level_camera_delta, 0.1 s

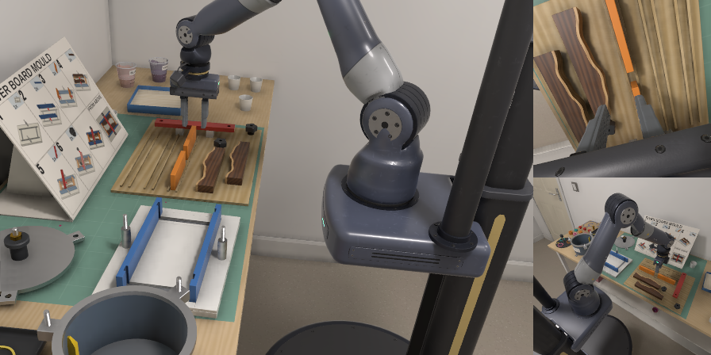R -134 582 1250, 0 100 -1, -100 0 7, 35. Base. Camera 1501, 4 50 86, 100 -8 0

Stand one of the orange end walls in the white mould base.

R489510548501500500500 B500500500
